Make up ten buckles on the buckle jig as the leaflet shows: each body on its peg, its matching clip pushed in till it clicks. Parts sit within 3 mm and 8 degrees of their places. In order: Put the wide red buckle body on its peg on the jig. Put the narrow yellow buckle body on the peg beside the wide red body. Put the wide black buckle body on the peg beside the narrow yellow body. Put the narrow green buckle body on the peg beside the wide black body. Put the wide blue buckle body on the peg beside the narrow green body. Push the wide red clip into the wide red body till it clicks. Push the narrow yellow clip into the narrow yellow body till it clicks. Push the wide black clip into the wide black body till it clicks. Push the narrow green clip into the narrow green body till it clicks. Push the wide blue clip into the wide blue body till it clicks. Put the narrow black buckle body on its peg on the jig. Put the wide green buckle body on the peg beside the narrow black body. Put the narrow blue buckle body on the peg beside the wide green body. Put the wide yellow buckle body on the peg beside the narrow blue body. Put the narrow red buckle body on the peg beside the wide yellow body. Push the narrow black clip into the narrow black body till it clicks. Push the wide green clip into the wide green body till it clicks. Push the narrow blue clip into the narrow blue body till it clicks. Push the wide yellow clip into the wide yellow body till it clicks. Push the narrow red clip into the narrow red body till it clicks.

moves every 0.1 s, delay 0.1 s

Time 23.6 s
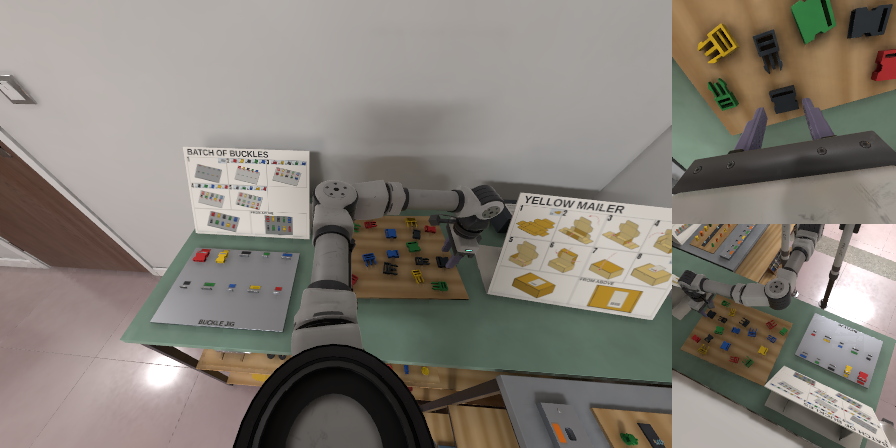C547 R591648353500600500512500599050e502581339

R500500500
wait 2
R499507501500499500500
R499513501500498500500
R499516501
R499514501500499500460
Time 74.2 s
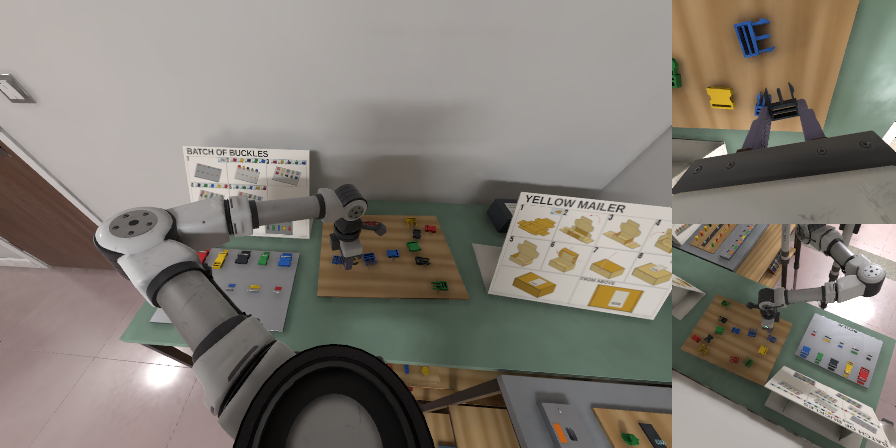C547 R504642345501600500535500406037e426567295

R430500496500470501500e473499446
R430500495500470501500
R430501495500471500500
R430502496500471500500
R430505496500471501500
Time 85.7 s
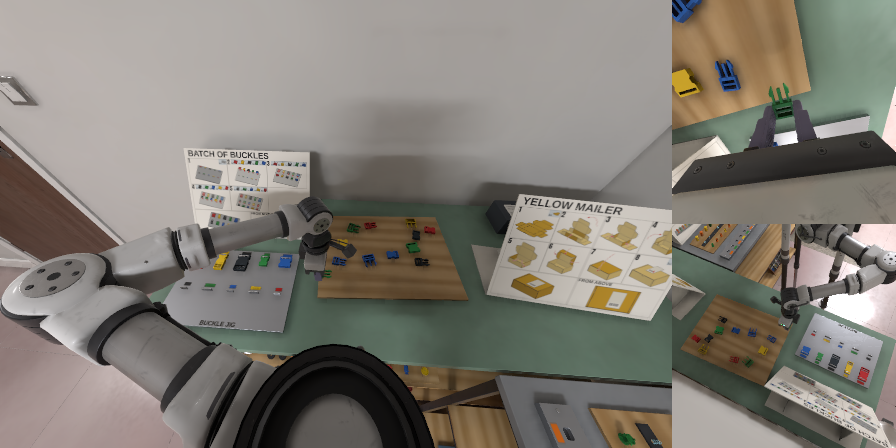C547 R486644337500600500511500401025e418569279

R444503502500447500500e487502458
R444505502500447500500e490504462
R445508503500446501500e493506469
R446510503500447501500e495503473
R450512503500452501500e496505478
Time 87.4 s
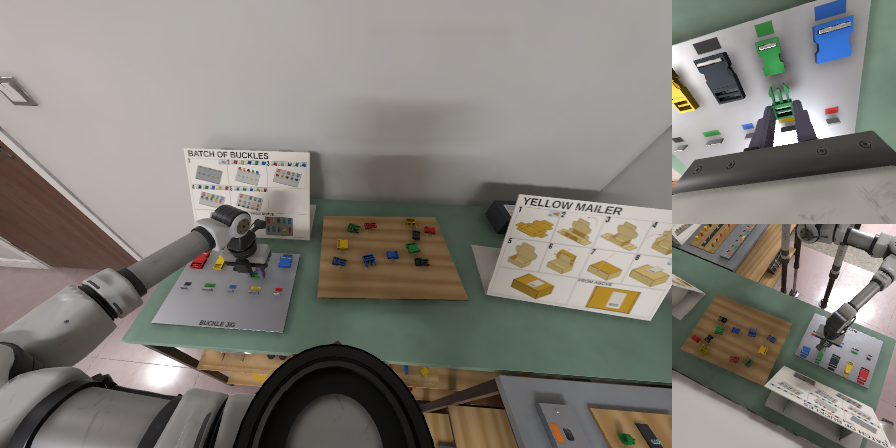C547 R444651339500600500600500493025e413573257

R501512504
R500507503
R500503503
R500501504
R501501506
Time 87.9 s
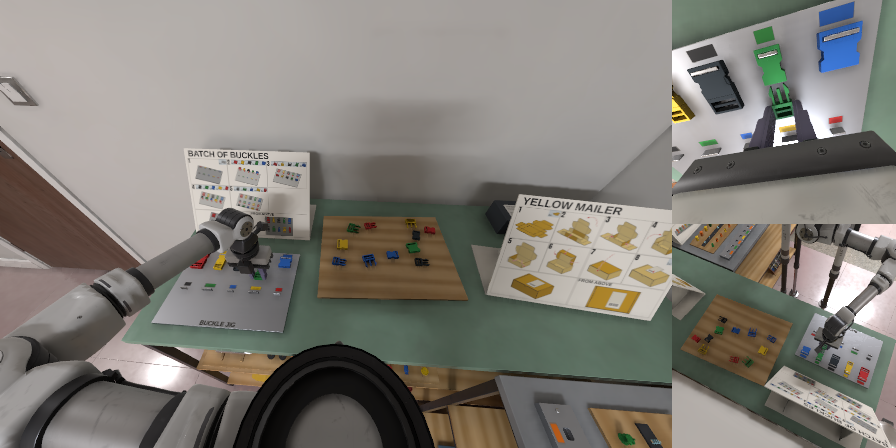C547 R444655341500600500600500493025e413575259

R501501509
R501501513
R501501515
R501501513
R501501509
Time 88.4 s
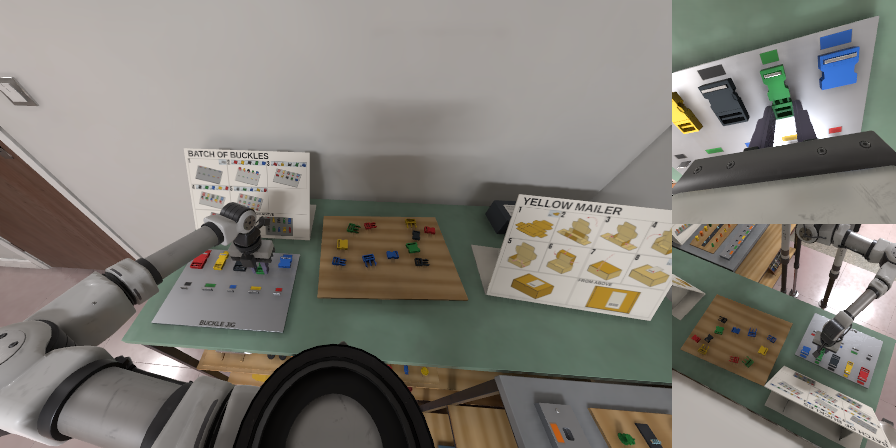C547 R444655347500600500600500493025e414576265

R500501505
R500501503500500500500
R500501500
R500501497
hold
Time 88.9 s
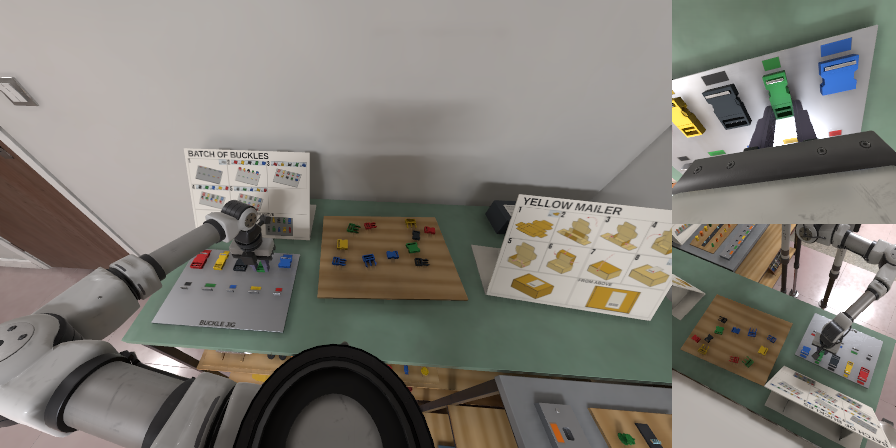C547 R444655347500600500600500493025e414576265

R500501497
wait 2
R500501499499500500512
R500501500
hold
R500501500
hold
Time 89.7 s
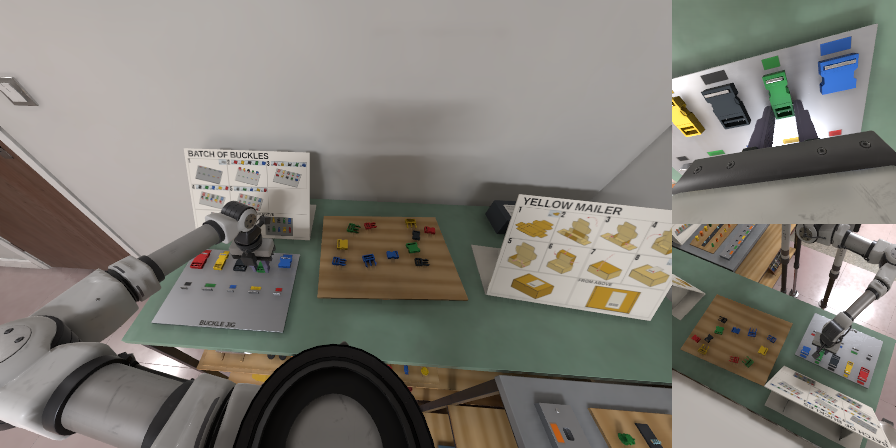C547 R444655347500600500600500493037e414576265

hold
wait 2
R500492500500500500513
R501484501500502500500
R508478501500508500500
R517479502500516500500
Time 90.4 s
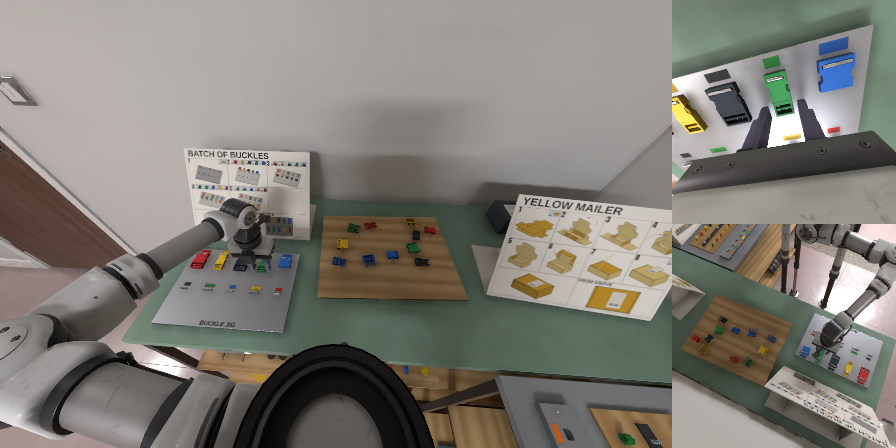C547 R446650347500600499599500489047e414573265

R530483504500528500500
R541487506500539500500
R548493507500546500500
R550497507500548500500e508503529
R551499506499549499500
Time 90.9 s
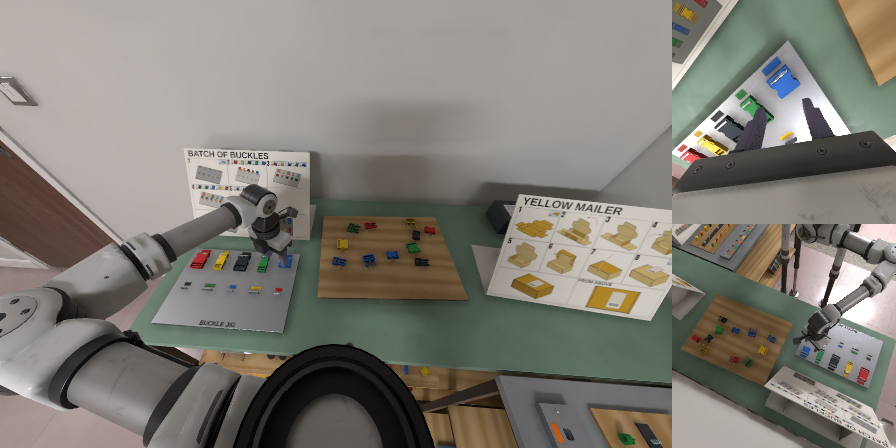C547 R466644350499600500571501429050e417570276

R552500506499549499500
R552500507500549499500
R551500507500549500500
R551500506500549500500
R551500506500549499500
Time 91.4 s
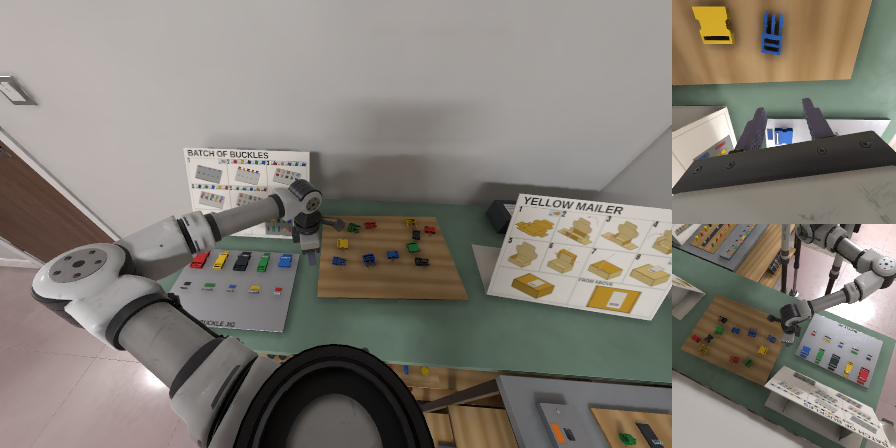C547 R489643353499600500500500400050e425571294

R551502507499549499500
R551503507499549499500
R552506506500549500500
R551508506500548500500e532511535
R546509506500544500500
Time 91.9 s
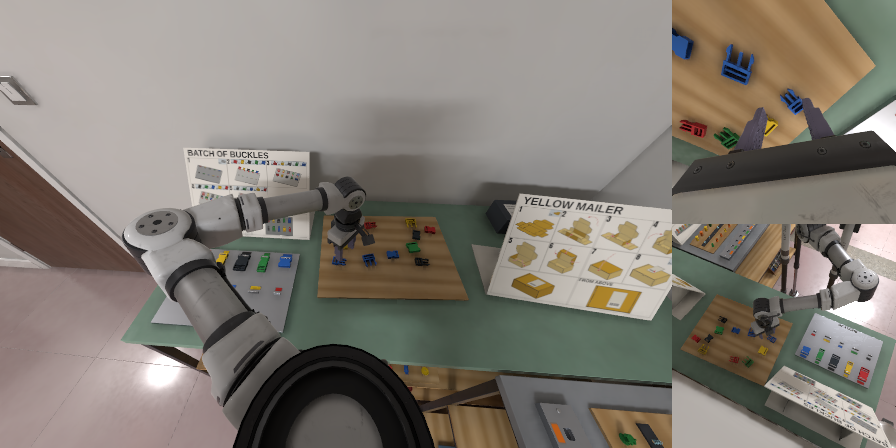C547 R516645356500600500424500435050e440574314

R538508505500537499500
R526507503500525499500
R515504502500514500500
R506502501500506500500
hold
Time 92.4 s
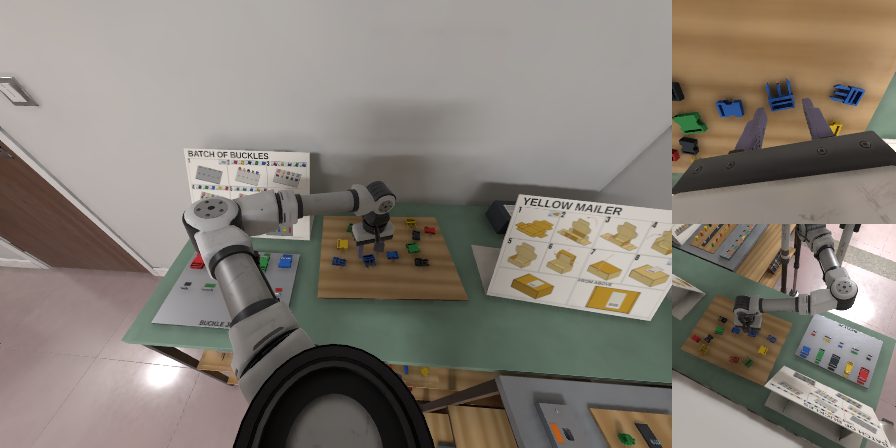C547 R530649358500600500402500479050e449577321

hold
hold
hold
R500507501
R499513502
R499516502
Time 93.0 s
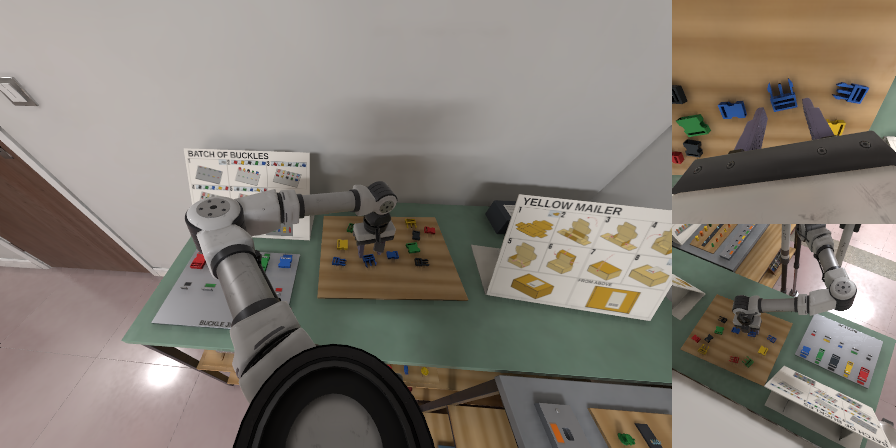C547 R530651358500600500402500479050e449579321

R500514501500500500460
R500510500500500500460
R500506500500500500460
R500502500500500500460
R500501500500500500490
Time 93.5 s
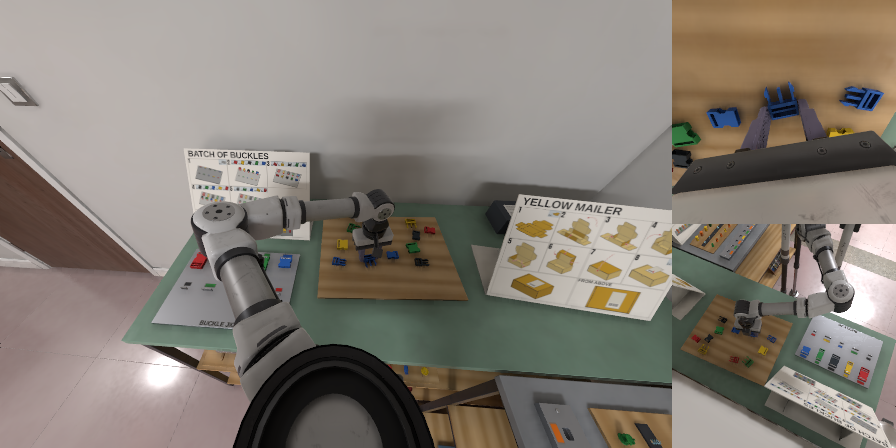C547 R530656359500600500402500479037e449581322

R500501500500500500490
R500501500500500500490
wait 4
R500493500
R499485500500499500500
R494478498500492500500
R486476496500484500500
R475479493500471500500
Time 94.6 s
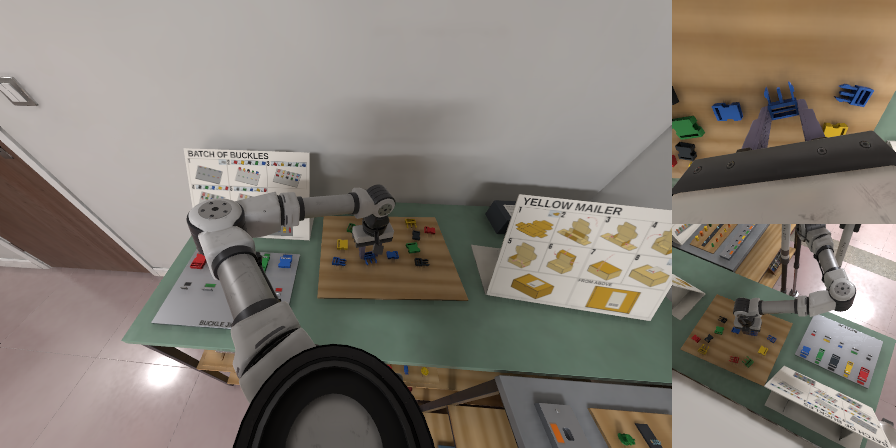C547 R528650358500600500404500472037e447576320

R467484490500461500500
R462492488500454500500
R460497487500452500500
R459499487500451500500e473499468
R458500488500451500500e474499466
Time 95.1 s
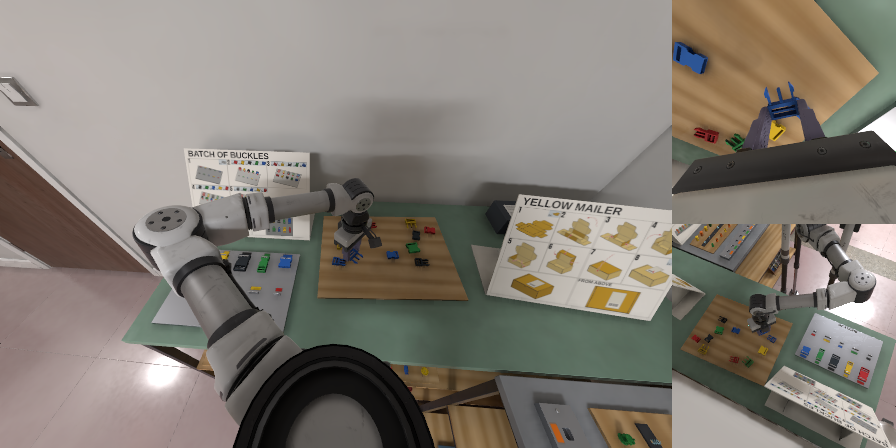C547 R511644353500600500447500415037e432573305

R459500488500451500500e474499464
R459500487500451501500e477497464
R459500487500451501500
R459501487500451500500
R459501488500451500500
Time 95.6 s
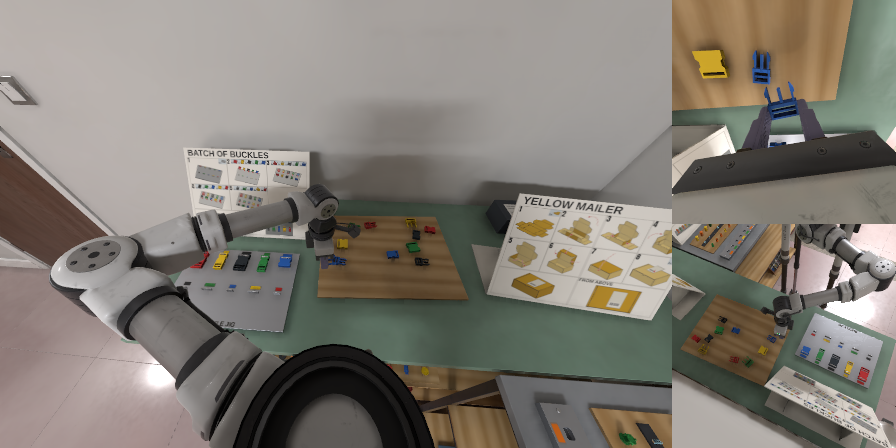C547 R490643346500600500531500405037e421571286

R459505487500451500500
R459508487500451501500
R460511487500452501500
R463511489500456500500e491507468
R468511491500463500500
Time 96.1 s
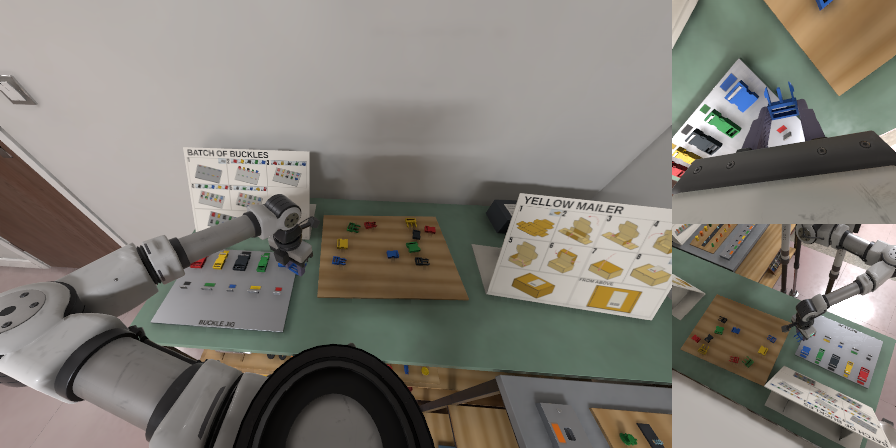C547 R469647340500600500592500461037e415571268

R478509493500475500500
R488507496500486501500
R496503499500494501500
R499501500
hold
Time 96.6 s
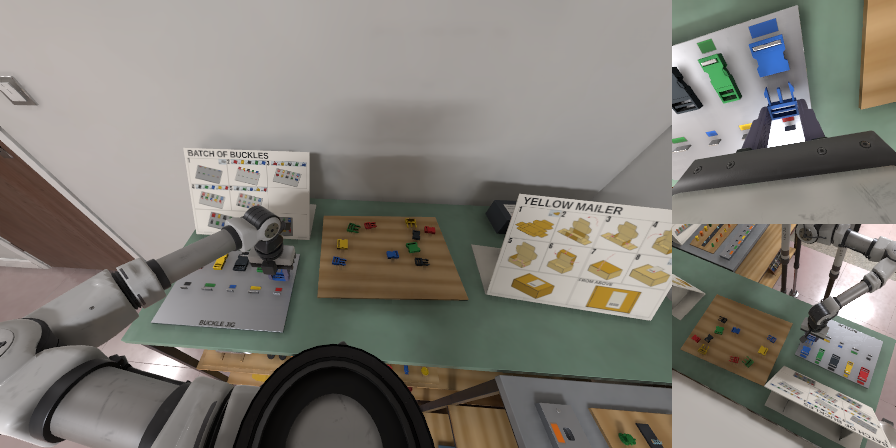C547 R461650338500600500600500493037e414573263

hold
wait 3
R500506502
R501511505499499500500
R501512505
R500507504
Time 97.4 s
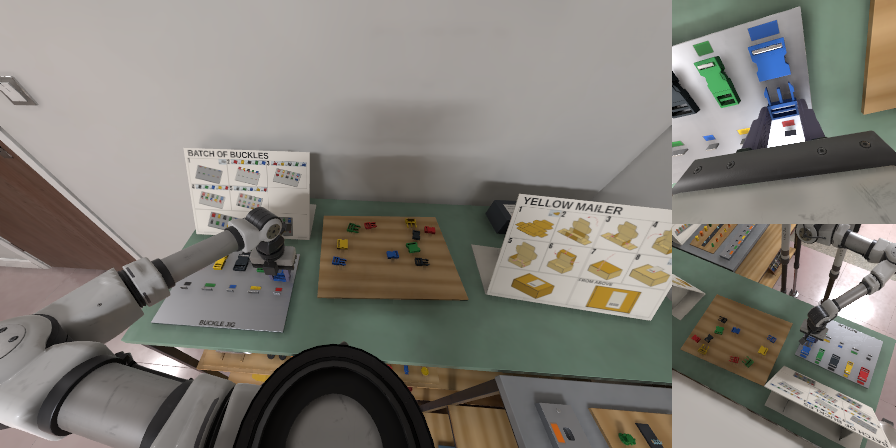C547 R461654339500600499600500494037e414575265

R500503503
R500501504
R501501506
R501501509
R501501513
